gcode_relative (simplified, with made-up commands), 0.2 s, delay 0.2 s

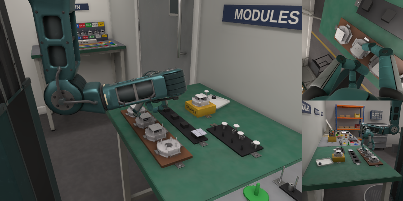R 267 167 81, -15 54 -83, 20 -81 -56, 51, tips 0 30 106, 31 18 152, -31 18 153. Base. Camera 173 -533 429, 15 90 -42, 98 -17 -2

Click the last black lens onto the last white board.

G91 G1 X0.0 Y0.0 Z2.0 A0.0 B0.0 C0.0 S27.1
M100 (thumb) 0.0 -18.0 12.5
M100 (index) -6.6 -4.1 0.0
M100 (middle) 7.1 -3.9 0.0
